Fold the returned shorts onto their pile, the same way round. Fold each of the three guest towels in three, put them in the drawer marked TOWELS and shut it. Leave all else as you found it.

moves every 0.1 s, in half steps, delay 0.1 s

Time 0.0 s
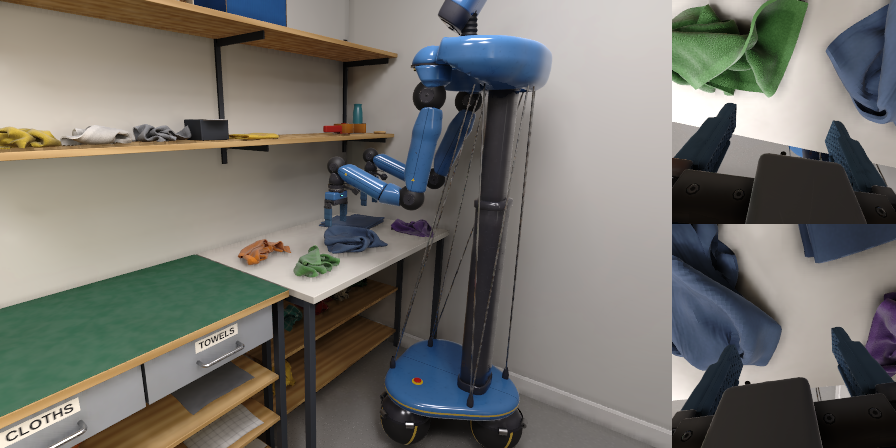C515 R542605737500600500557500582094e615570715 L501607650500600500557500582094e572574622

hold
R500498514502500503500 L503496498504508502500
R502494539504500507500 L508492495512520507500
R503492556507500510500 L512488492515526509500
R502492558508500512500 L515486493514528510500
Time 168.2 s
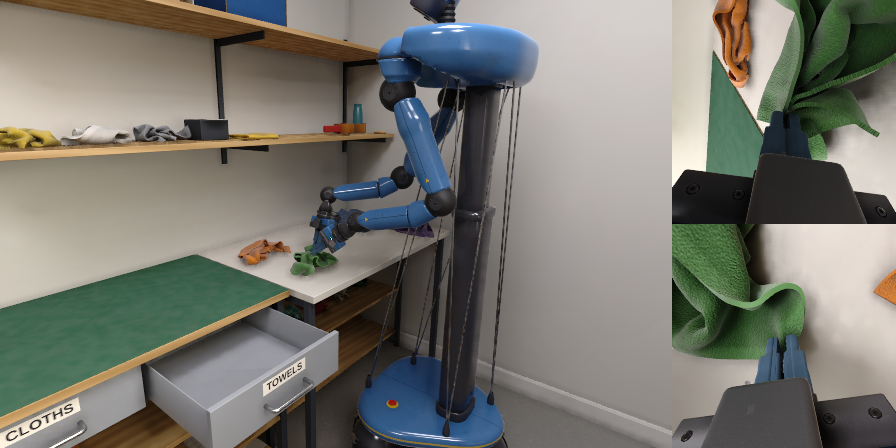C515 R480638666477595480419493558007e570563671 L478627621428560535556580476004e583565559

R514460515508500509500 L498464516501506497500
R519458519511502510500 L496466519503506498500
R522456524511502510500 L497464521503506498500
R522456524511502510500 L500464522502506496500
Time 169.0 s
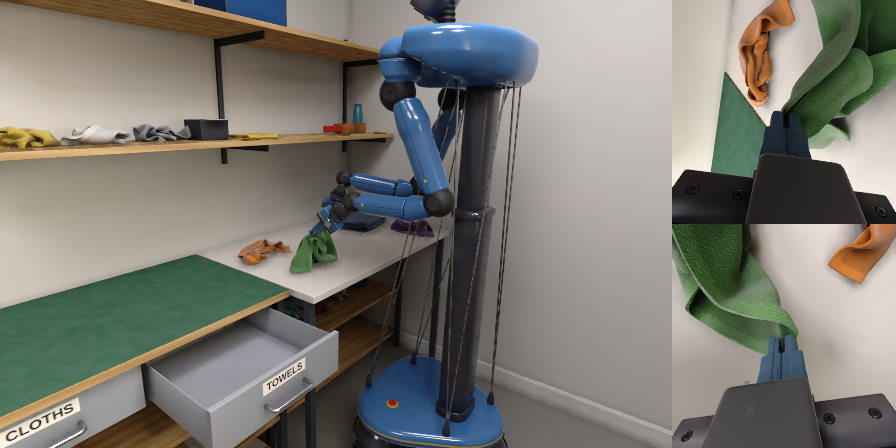C515 R489619675463593496423472558004e589571669 L478611629434563541557578474004e581566559

R521456522514502510500 L499464520502506496500
R522458524511502510500 L499464520503506498500
R522456524511502510500 L499464520503506498500
R522454524512502511500 L499466520502506496500
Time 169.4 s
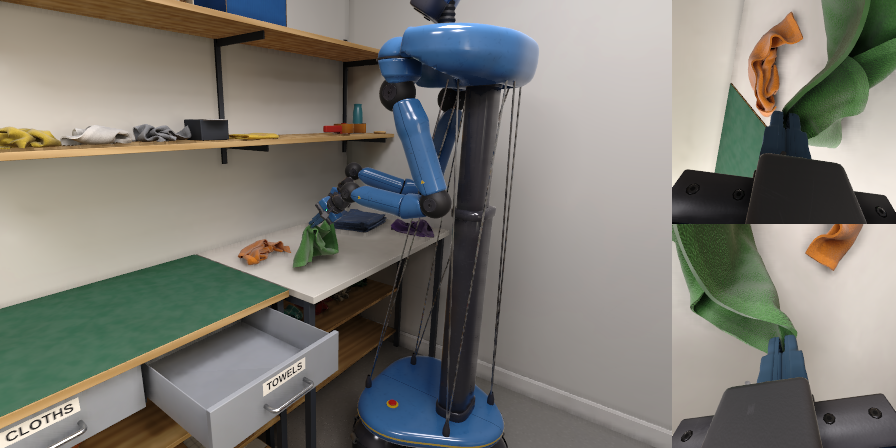C515 R494609680456590505427461556004e597573669 L477603634438563546558577473004e579567560

R522456524512504511500 L497466521502506496500
R520460520511504510500 L499466520502506496500
R511474514 L500480512
R503492505504500502500
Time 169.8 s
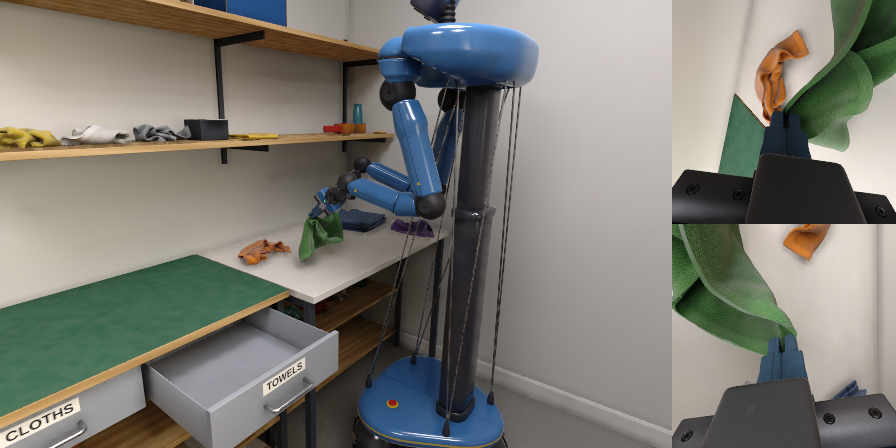C515 R499599684450585513431451554004e604574668 L477596638441564549559576471004e576568562

L500500500
hold
hold
hold
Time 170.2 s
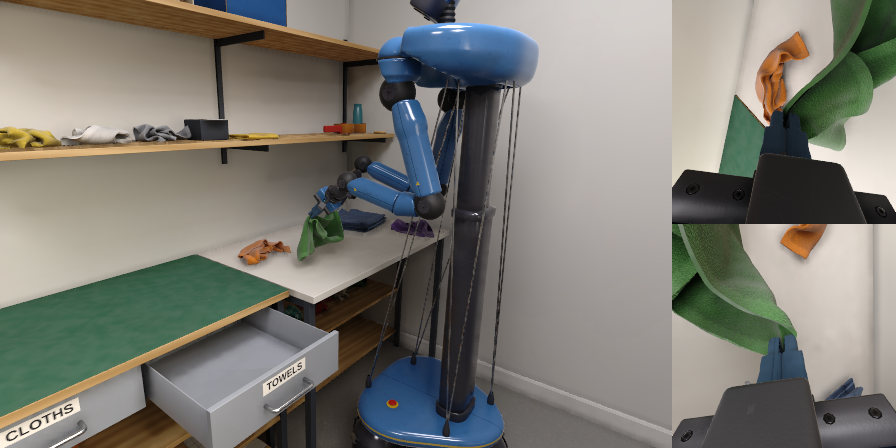C515 R499599685449585514432450553004e604574668 L477596638441564549559576471004e575569562

hold
hold
hold
hold
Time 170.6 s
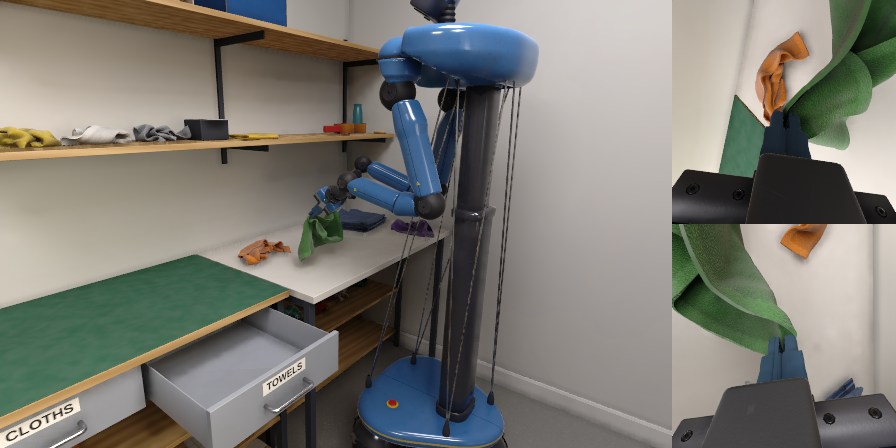C515 R499599685449585514432450554004e604574668 L477596638441564549559576471004e575569562

hold
hold
L500498500
hold
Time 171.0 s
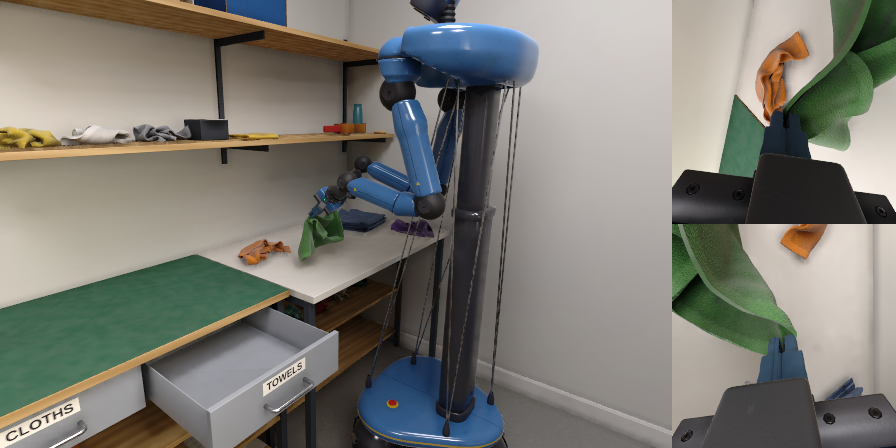C515 R499599685449585514432450554004e604574668 L477596638441564549559576471004e575569562

hold
hold
hold
hold
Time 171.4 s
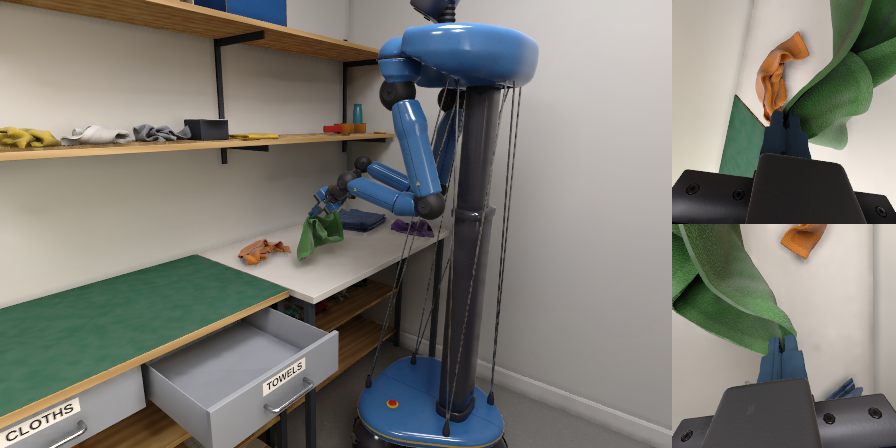C515 R499599685449585514432450554004e604574668 L477596638441564549559576471004e575569562

hold
hold
hold
hold
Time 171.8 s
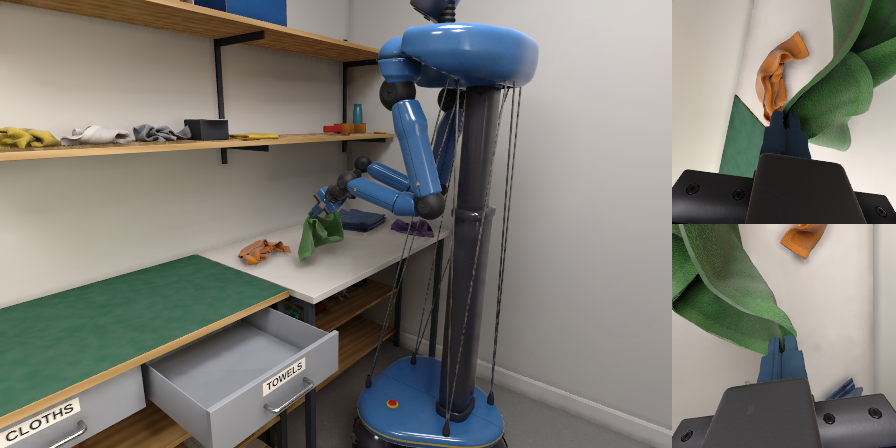C515 R499599685449585514432450554004e604574668 L477596638441564549559576471004e575569562

hold
hold
hold
hold
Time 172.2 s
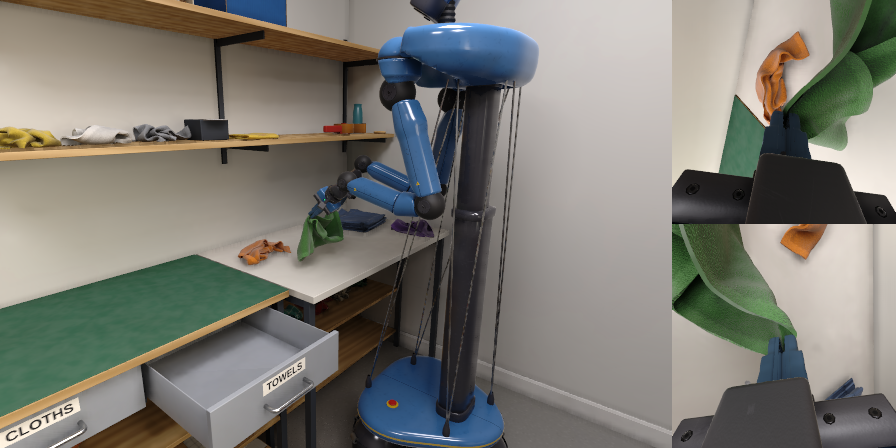C515 R499599685449585514432450554004e604574668 L477596638441564549559576471004e575569562

hold
hold
hold
hold
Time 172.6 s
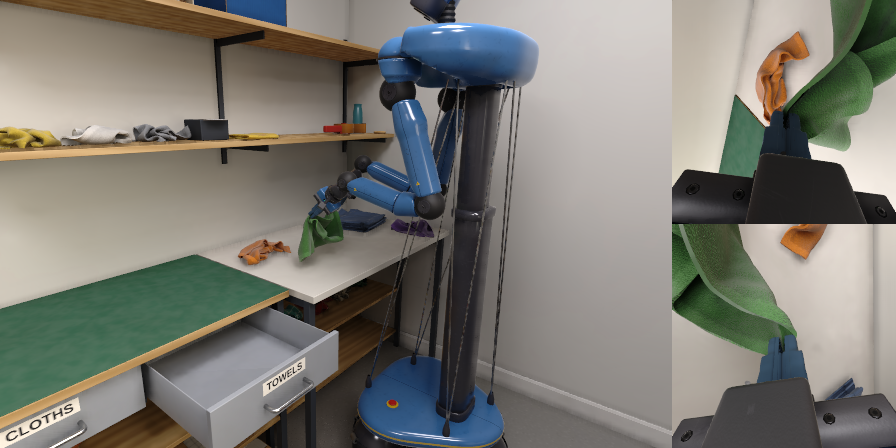C515 R499599685449585514432450554004e604574668 L477596638441564549559576471004e575569562

hold
hold
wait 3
L500500500500500500540
L500500500500500500540
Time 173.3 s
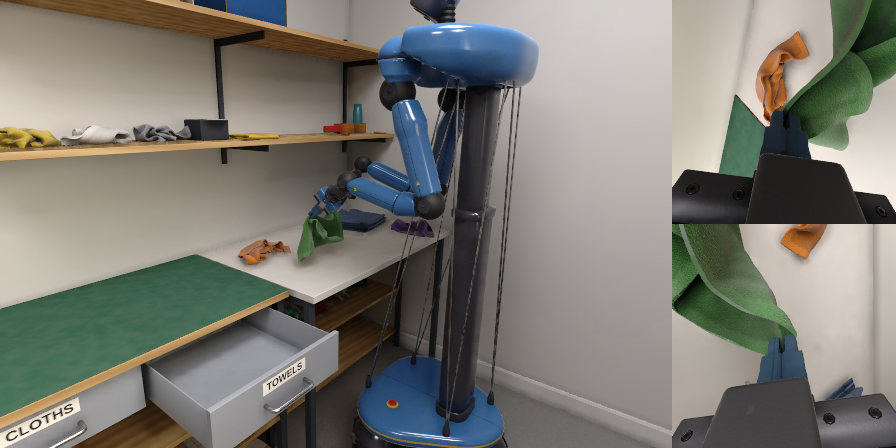C515 R499599685449585514432450554004e604574668 L477596638441564549559576471004e575569562

L500500500500500500540
L500498500500500500540
L502498499500500500533
hold
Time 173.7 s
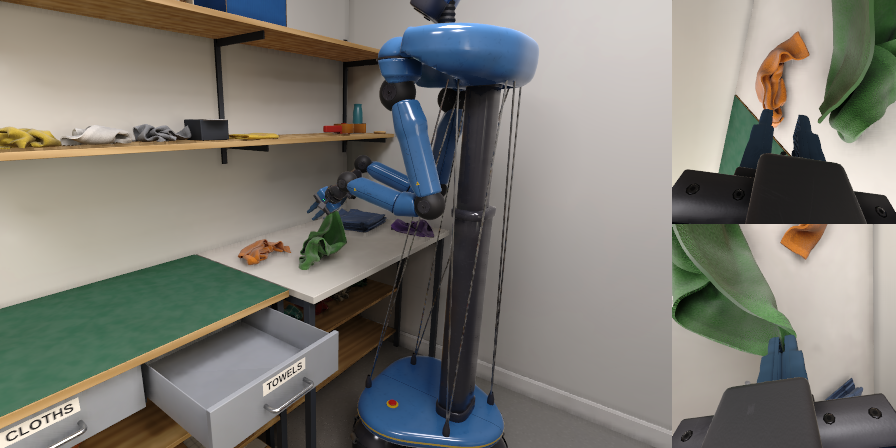C515 R499599685449585514432450554004e604574668 L477596638441564549559576471031e575569562

L500500500
hold
hold
hold
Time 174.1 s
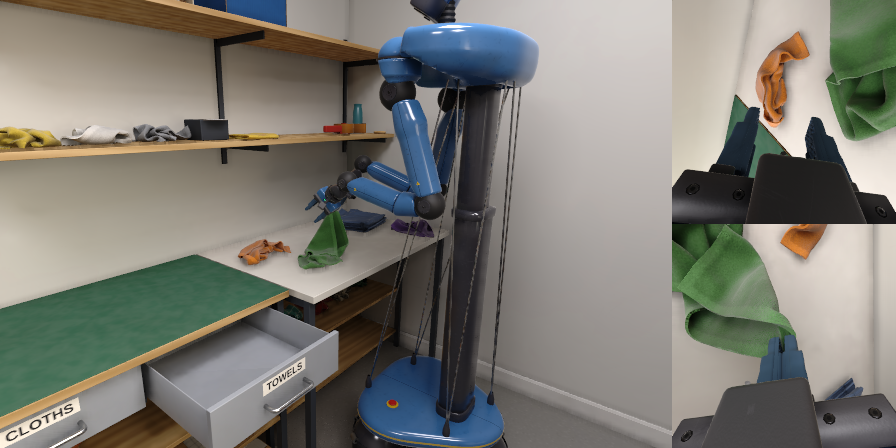C515 R499599685449585514432450553004e604574668 L477596638441564549559576471049e575569562

R500498500
R502480506502500506500 L503498501503498498500
R501454516504500514500 L504496500510494493500
R502442522506500517500 L506494498515492490500
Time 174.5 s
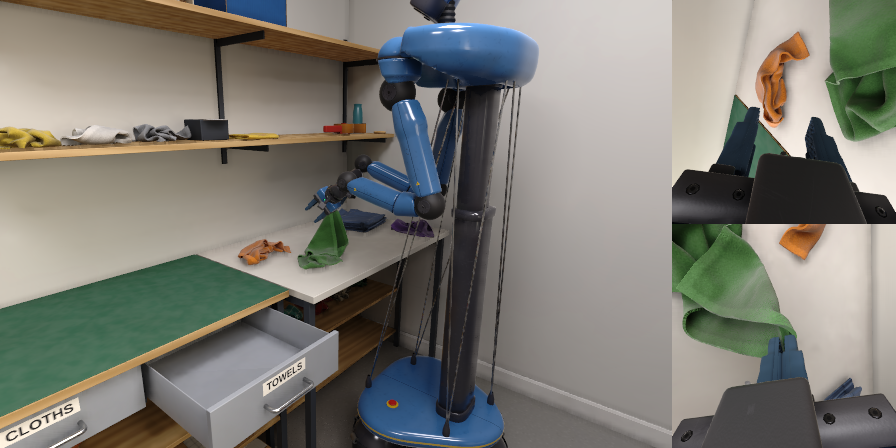C515 R499597685448584514432449553004e605574668 L477596638442564550560575473049e576569562

R504438524506500517500 L506494498517494489500
R502438522506502517500 L504492500514494489500
R501438523506502517500 L506492501514492489500
R501438523506500517500 L506494501515492490500
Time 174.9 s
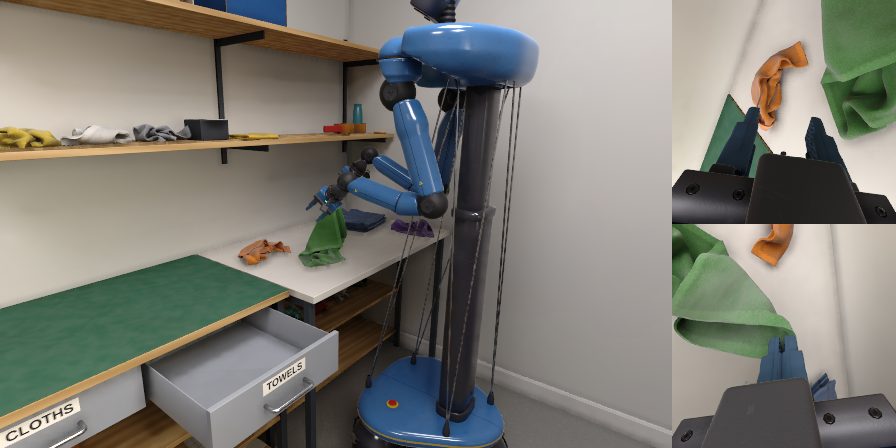C515 R500584690438576518440438551004e607574668 L478595638444563554567573484049e578568563

R502438522508500516500 L504496500515494490510
R502444518508500516500 L505496504516494485500
R500450514507500515500 L507498510517492479500
R498454516506500513500 L509500513520492475500
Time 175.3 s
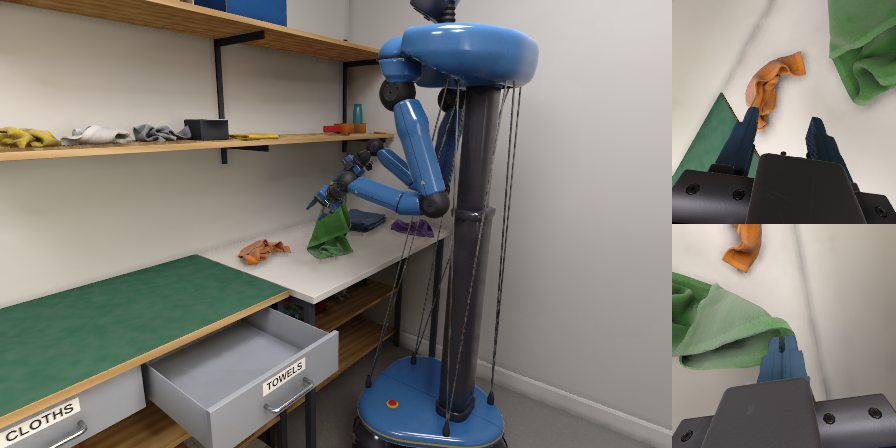C515 R500571695429567522448429547004e608574668 L479594638447562558574567497058e579568564

R498454516506498513500 L507502515520492475500
R500454514508498512500 L507500515520492475500
R500456514508498512500 L508500516519492474500
R500456514506498513500 L507500515519492474500
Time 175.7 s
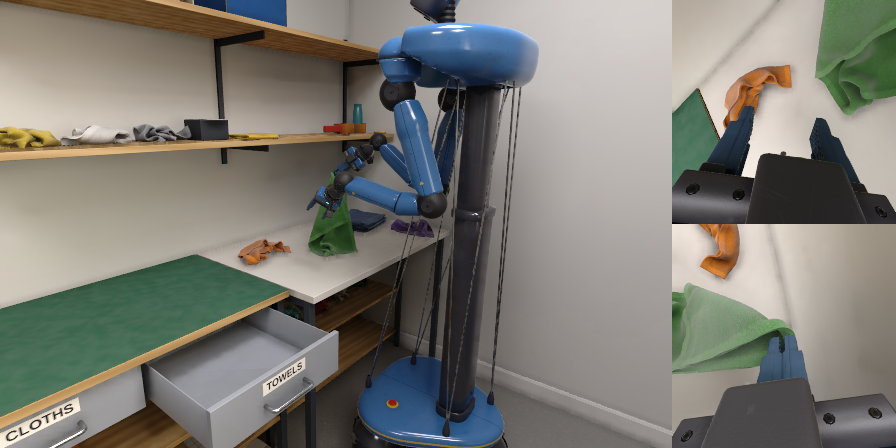C515 R500561698423559524454422543004e607574669 L481594641455561565585551511059e578569566

R499454513506498513500 L507500515518492476500
R499454513508500512500 L509500513518492476500
R501454513508500512500 L507498515520492475500
R501454513506498513500 L507498515520492475500
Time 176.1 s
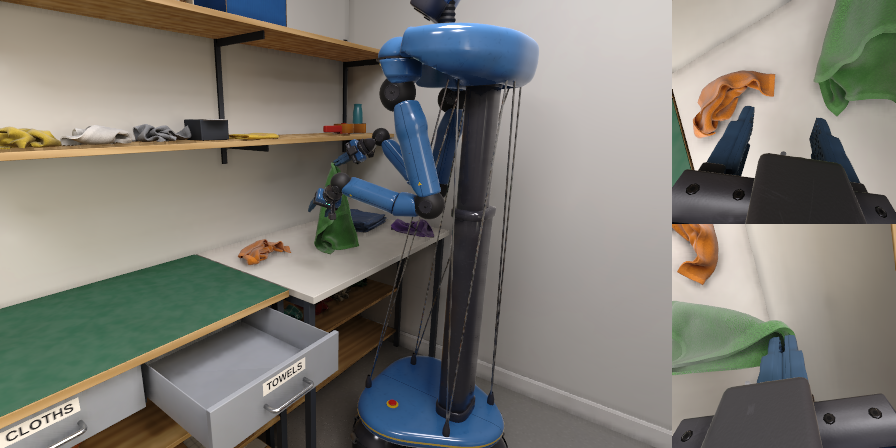C515 R500551701418550526461416539004e606574669 L483594645462560571592531523059e576570568

R500454514506498513500 L507500515520492475500
R500454514508498512500 L507498515520492475500
R499456513508498512500 L507498515518492476500
R500468507504500509500 L504500509512494482500
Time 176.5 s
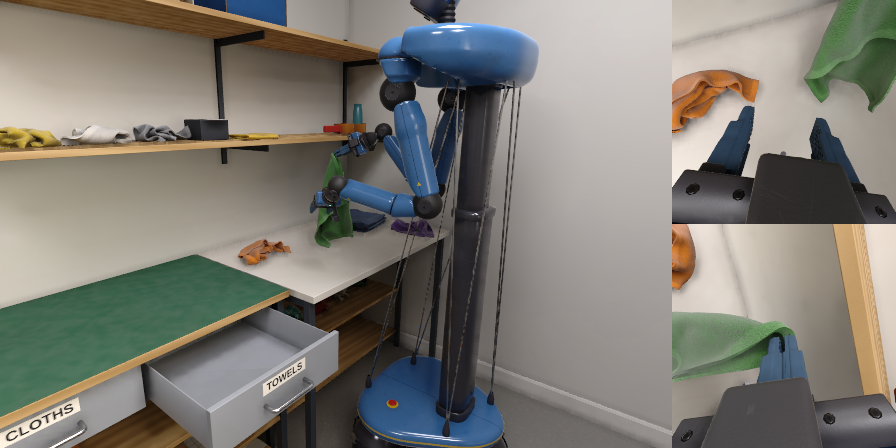C515 R500541704413542527468411534004e603574671 L484594648469555577594509532059e575570570

hold
R501498502501500502500
L502498499
hold
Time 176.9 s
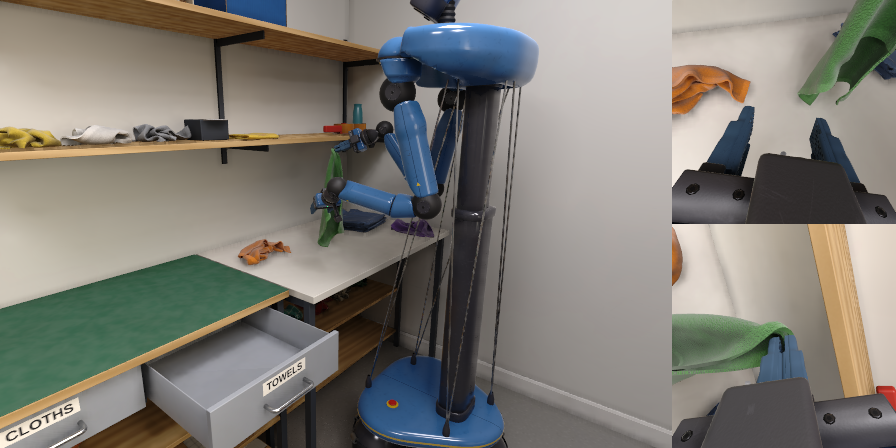C515 R500537706411537527472410532004e603574671 L485594649471553579594500535059e575570570

hold
hold
hold
hold
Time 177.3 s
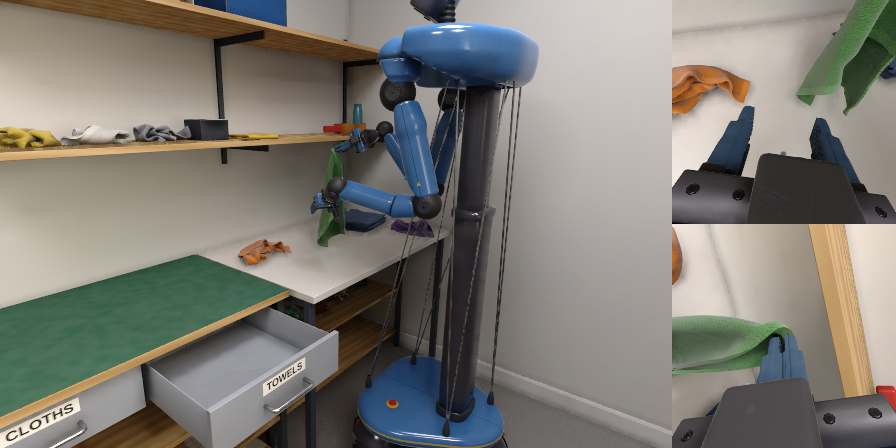C515 R500537706411537527472410532004e603574671 L485593649471553579594500535059e575570570

hold
R500498500500500500500
hold
hold
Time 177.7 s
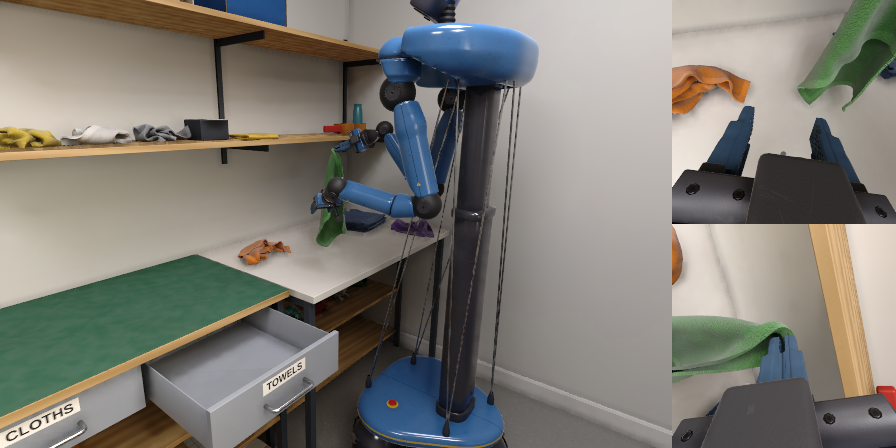C515 R500537706411538527472410532004e603574671 L485593649471553579594500535059e575570570

hold
hold
hold
hold
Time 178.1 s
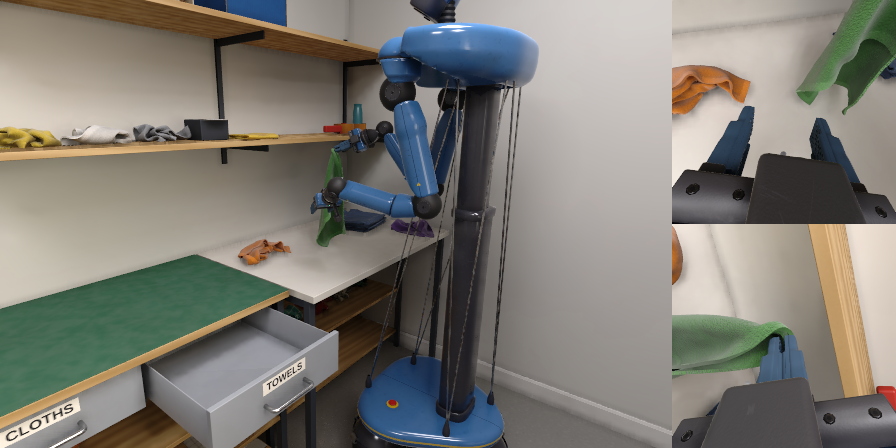C515 R500537706412538527471410532004e602574671 L485593649471553579594500535059e575570570

hold
hold
hold
hold
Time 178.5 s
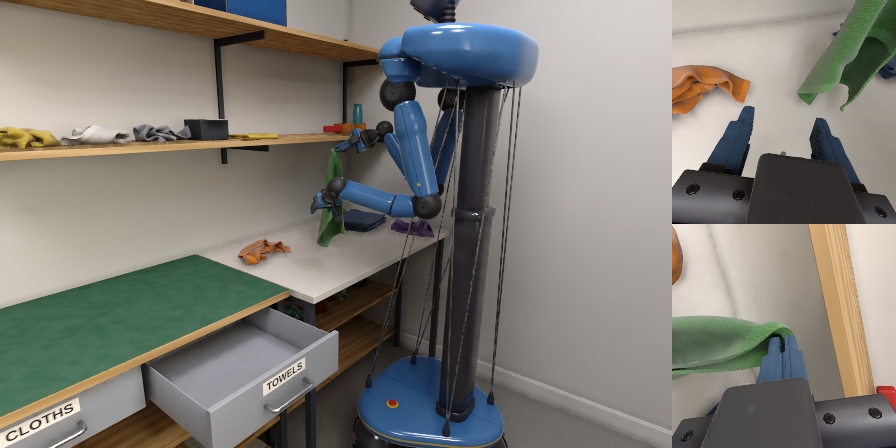C515 R500537706412538527471410532004e602574671 L485593649471553579594500535059e575570570

hold
hold
hold
hold
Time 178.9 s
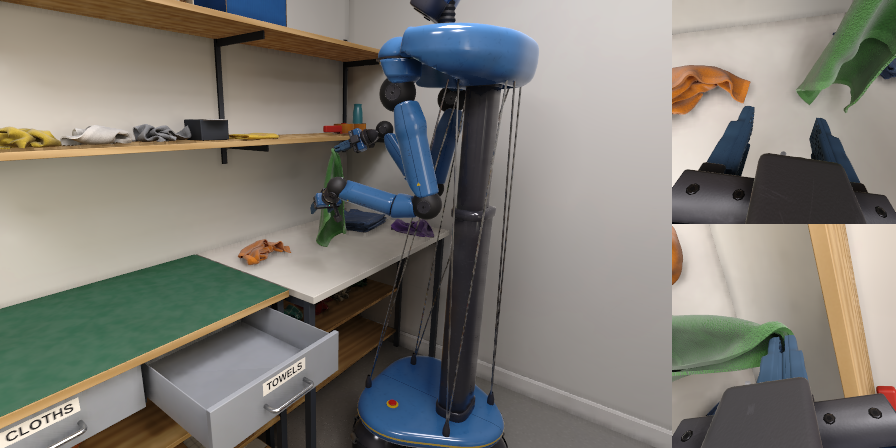C515 R500537706412538527471410532004e602574671 L485593649471553579594500535059e575570570

hold
hold
hold
hold
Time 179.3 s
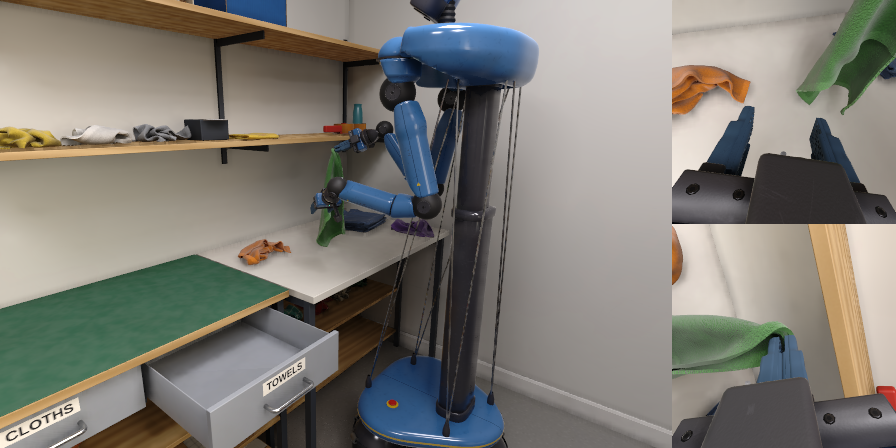C515 R500537706412538527471410532004e602574671 L485593649471553579594500535059e575570570

hold
hold
hold
hold
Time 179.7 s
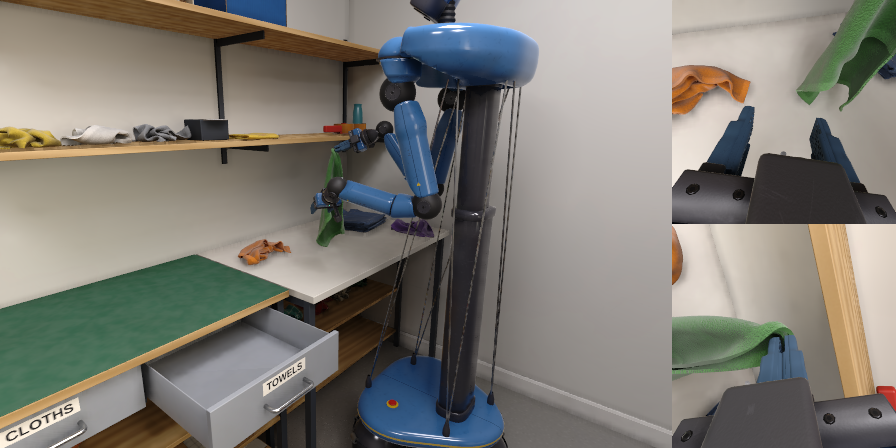C515 R500537706412538527471410532004e602574671 L485593649471553579594500535059e575570570

hold
hold
hold
hold
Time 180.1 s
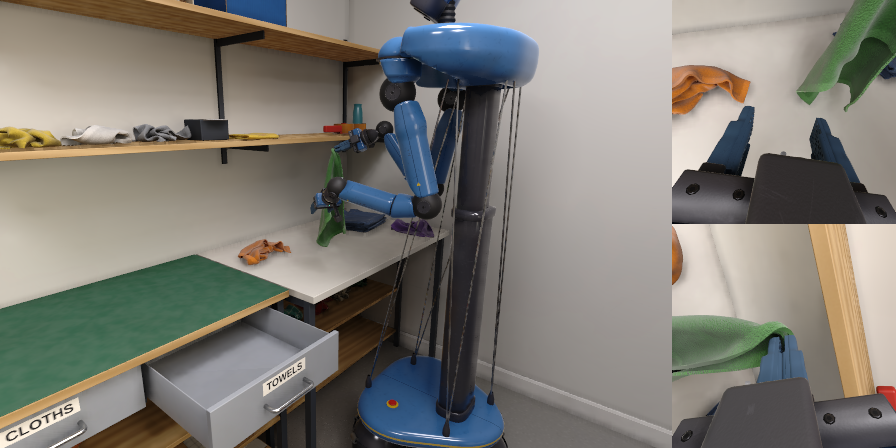C515 R500537706412538527471410532004e602574671 L485593649471553579594500535059e575570570

hold
hold
hold
hold
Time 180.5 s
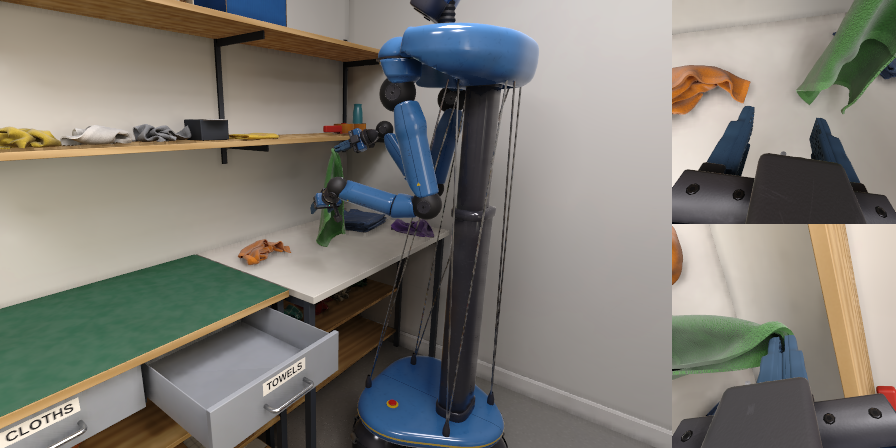C515 R500537706412538527471410532004e602574671 L485593649471553579594500535059e575570570

hold
hold
L517508530506508501460
L535514558508514502460
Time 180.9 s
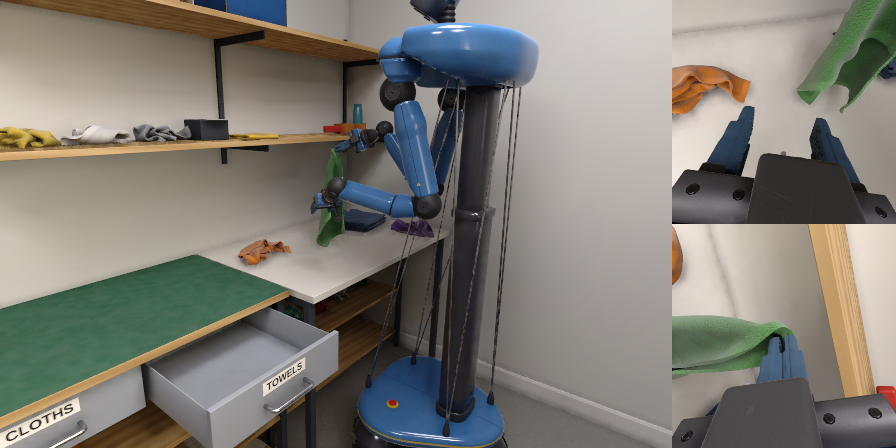C515 R500537706412538527471410532004e602574671 L485594650471553580594500534059e575570570

L542516568508516502460
L542516568508518502500
L542516568508518502460
L542516568509518503464
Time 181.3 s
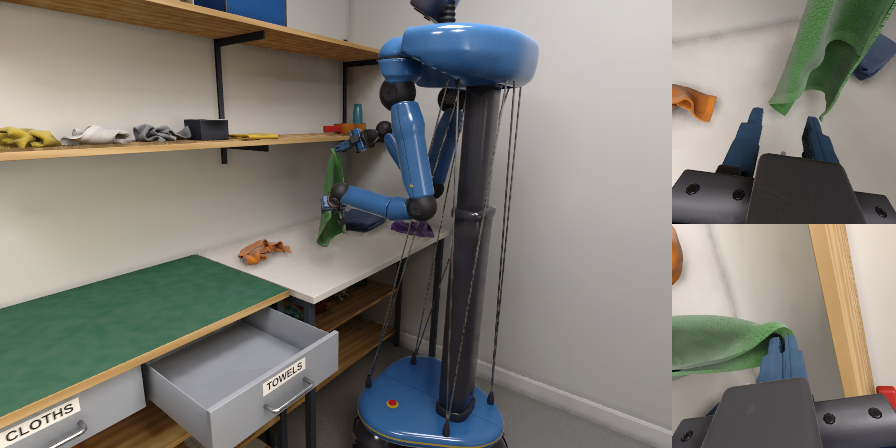C515 R500537706412538527471410532004e602574671 L494597665481547586598500522035e570571567

L541516567511518502500
L538516566510516501500
L523510557
L506506546
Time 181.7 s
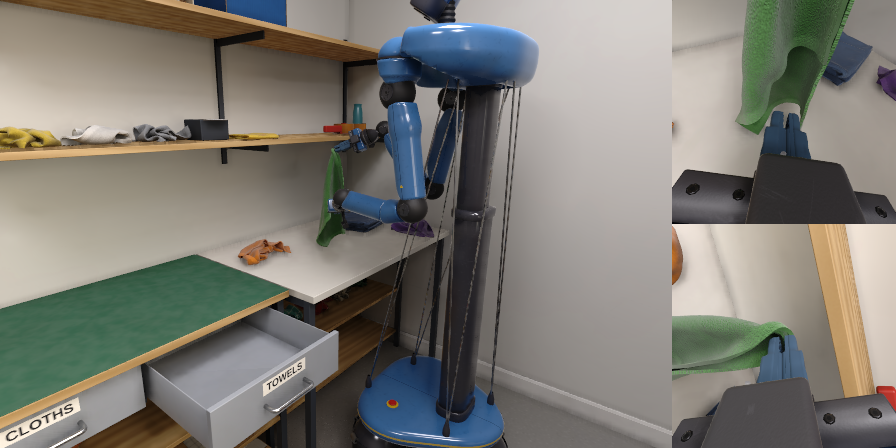C515 R500537706412538527471410532004e602574671 L502601680491541591599500510003e563573567

L498504542500502500500
L497504543
L497504543
L496504541
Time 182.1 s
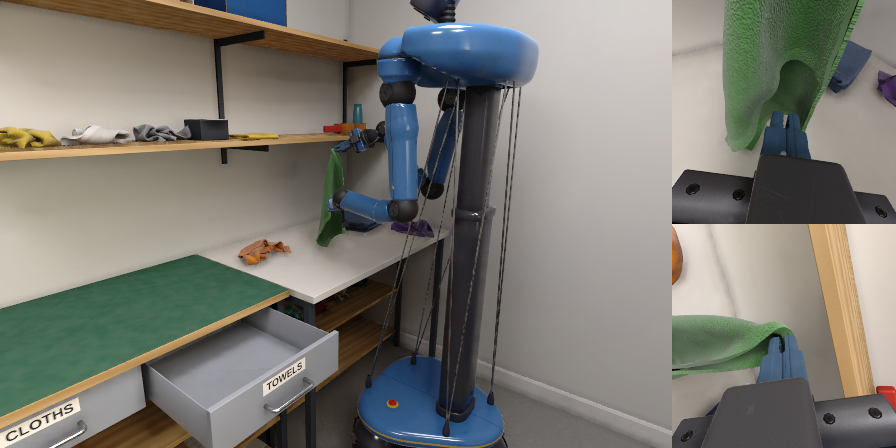C515 R500537706412538527471410532004e602574671 L502602690492541591600500509003e556574572

L496502541
L499502539500500500532
L508502523
L517500508
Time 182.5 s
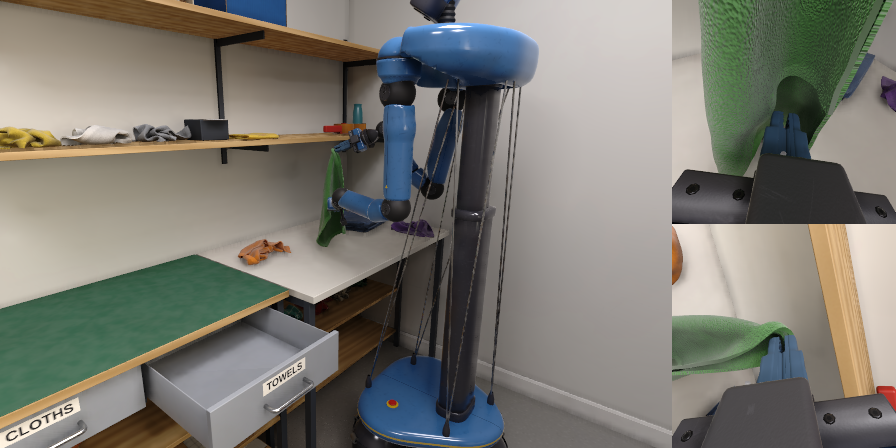C515 R500537706412538527471410532004e602574671 L502603698492541591600500509003e551575578

L524500501
L526500500
L523500499
L523498502
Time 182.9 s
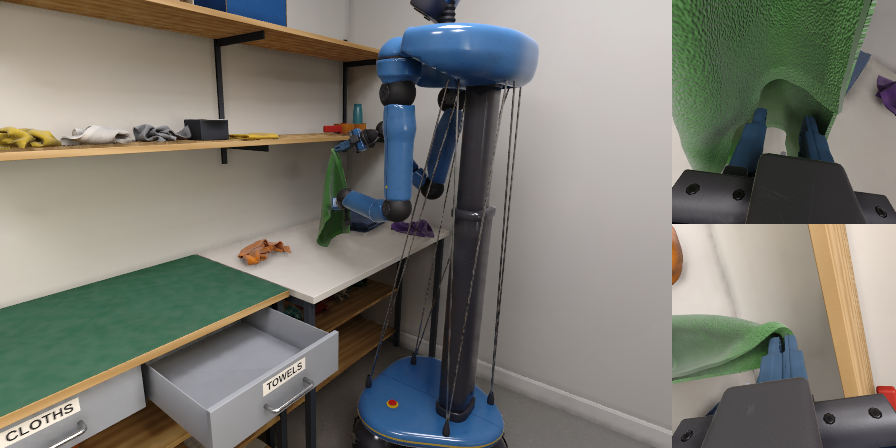C515 R500537706411538527471410532004e602574671 L507603699492541591600500509035e552575577

R500500500 L521498503
L521500503
L514500500
hold
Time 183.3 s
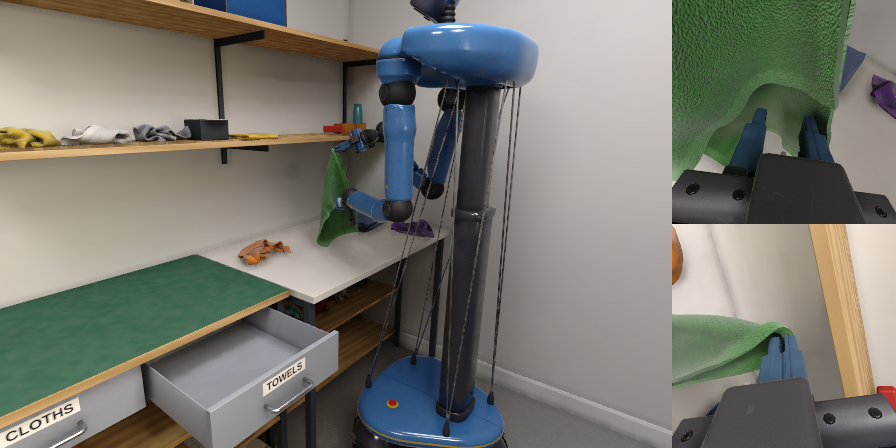C515 R500537706412538527471410532004e603574671 L511603699492541591600500509035e552574575

hold
hold
hold
hold
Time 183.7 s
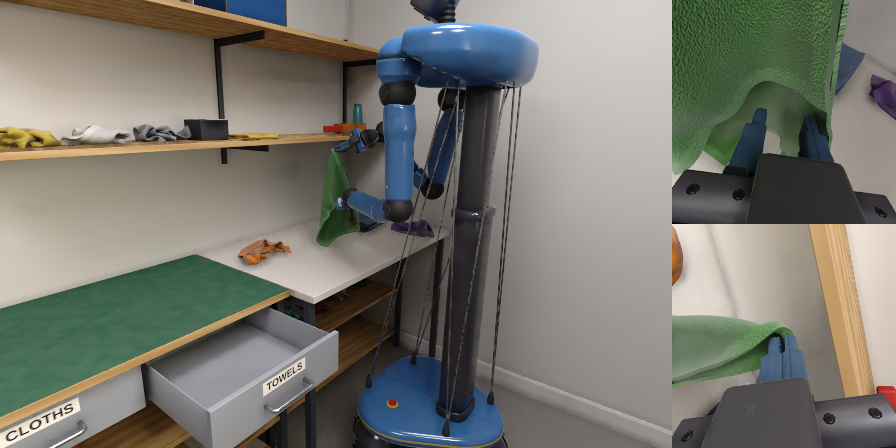C515 R500537706412538527471410532004e603574671 L511603699492541591600500509035e552574575

hold
hold
hold
hold
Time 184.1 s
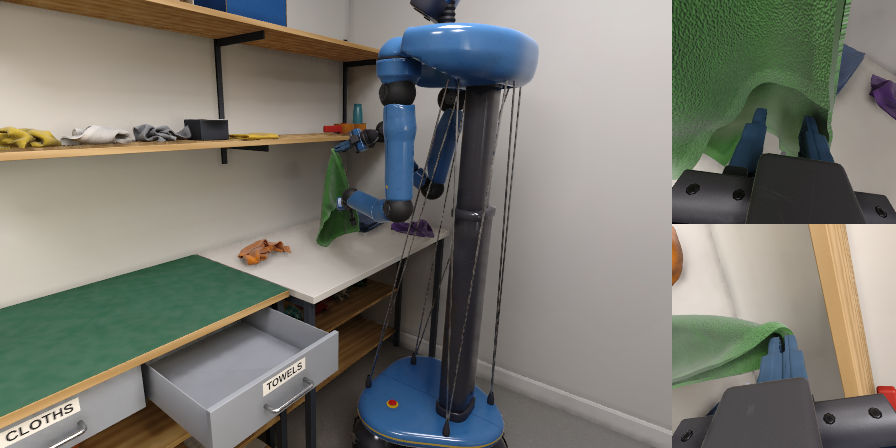C515 R500537706412538527471410532004e602574671 L511603699492541591600500509035e552574575

hold
hold
hold
hold
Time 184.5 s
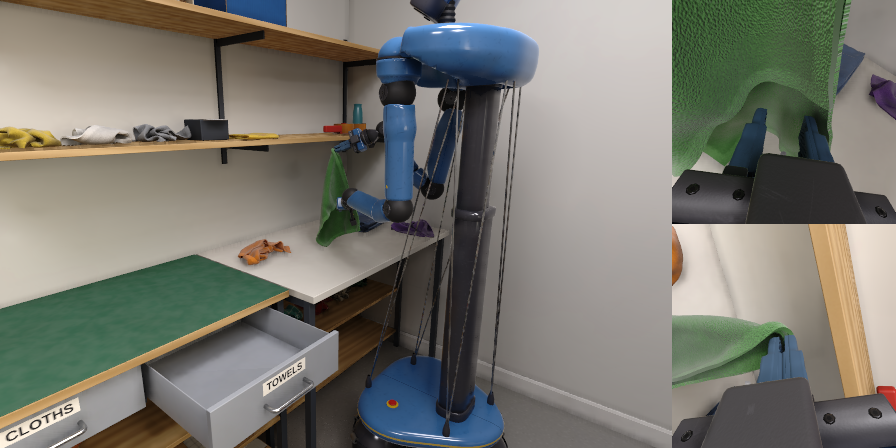C515 R500537706412538527471410532004e602574671 L511603699492541591600500509035e552574575

hold
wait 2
R500500500501500490500 L506500506500502500500
R500502500499498479500 L511500510500506500500
R499502498496498476500 L512500511500508500500
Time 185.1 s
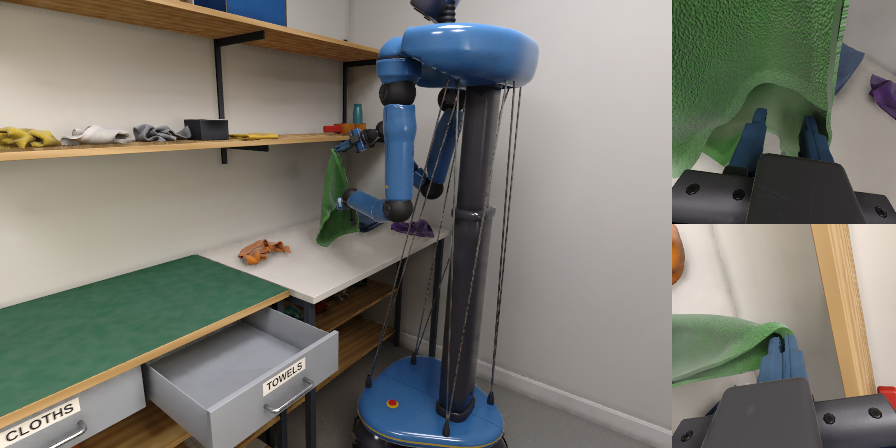C515 R500537706413540527469411532004e601573672 L512603700492541591600500508035e552574575

R497502499498498475500 L512500511500508500500
R500502500498498475500 L515498512500508500500
R502500499499498477500 L515498512500506500500
R502500499499498477500 L514498510500506500500
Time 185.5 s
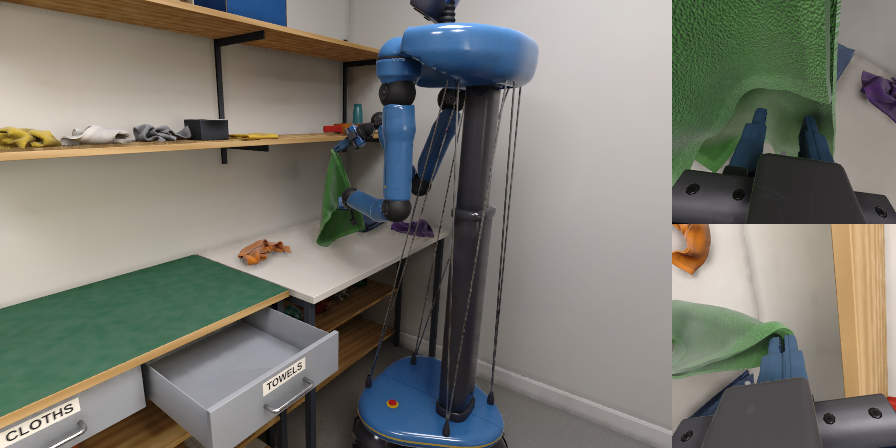C515 R500538706421556525452419533004e589570676 L515603702498541591600500502035e551575577

R500502500498500475500 L514500510500508500500
R500502500498498475500 L514500510500508500500
R500502500499498477500 L514500510500506500500
R500500500499500487500 L509498506500504500500
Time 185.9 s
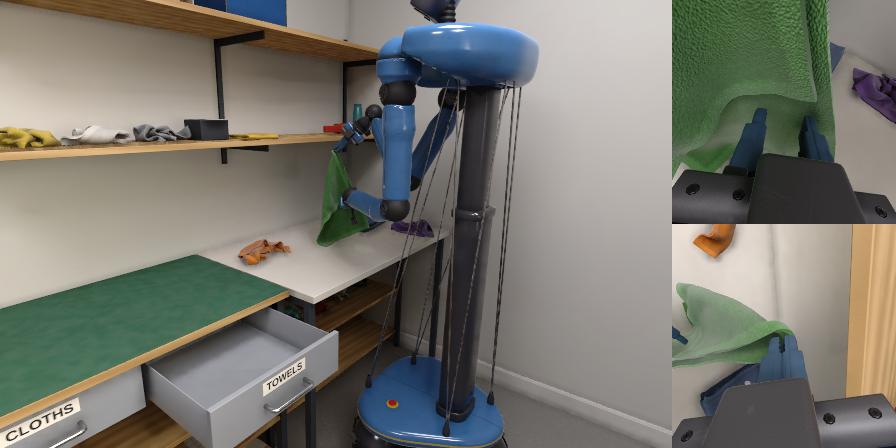C515 R500538705433570524438429533004e578566679 L518603705503541591600500497035e550575579

R500498500500500496500
hold
hold
R502500499 L500500500
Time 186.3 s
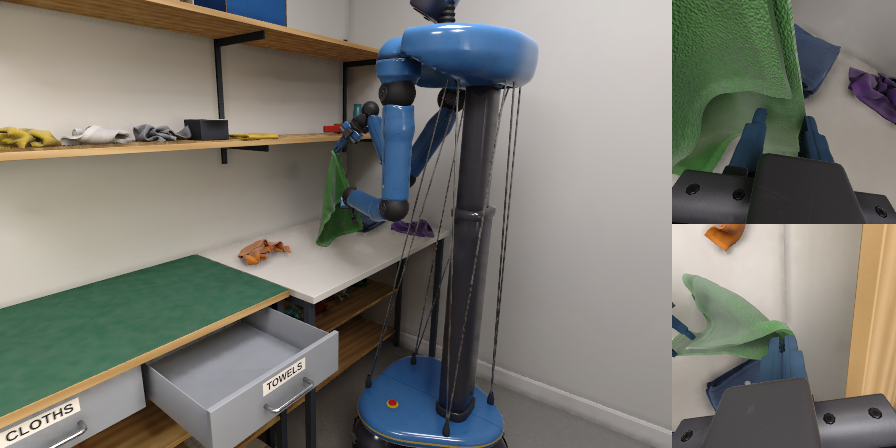C515 R500538706437574523434433533004e574564680 L519603706504541591600500495035e550575579

hold
R500500500499500498500
hold
hold
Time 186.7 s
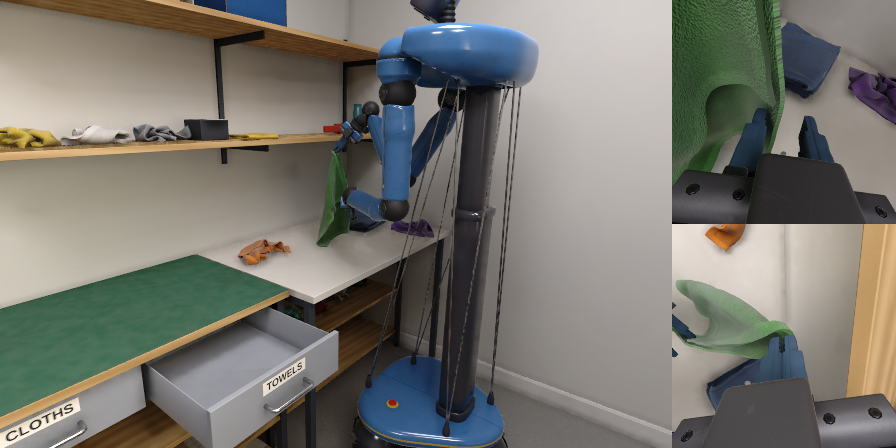C515 R500538706437574523433433534004e574564680 L519603706504541591600500495035e550575579

hold
hold
hold
hold
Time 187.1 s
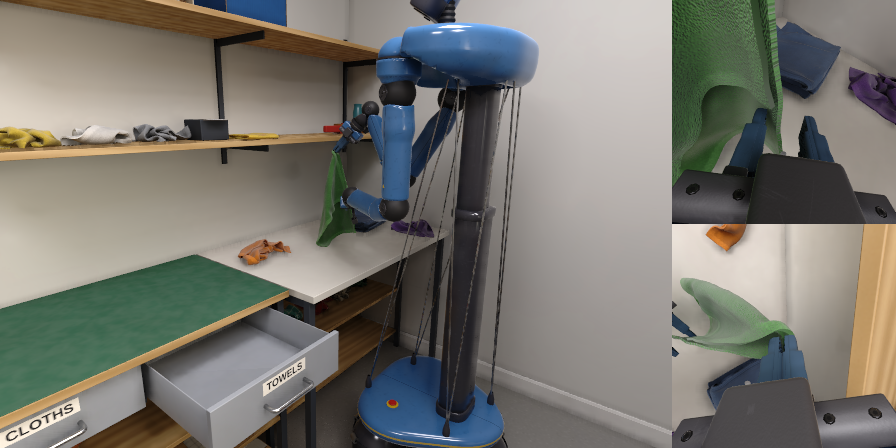C515 R500538706437575523433434534004e574564680 L519603706504541591600500495035e550575579

hold
hold
hold
hold
